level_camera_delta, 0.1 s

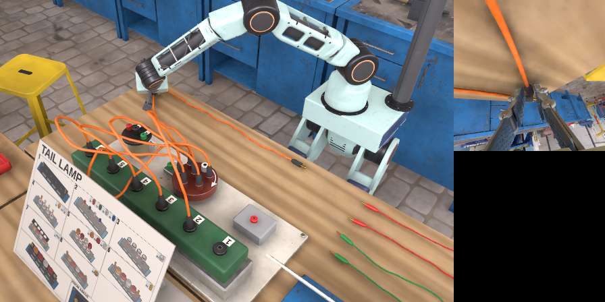R -234 881 1251, -12 70 70, -99 0 -17, 21. Base. Camera 905, 2 68 73, 100 -2 0

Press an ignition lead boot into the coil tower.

R500501499500500500500 B500500500
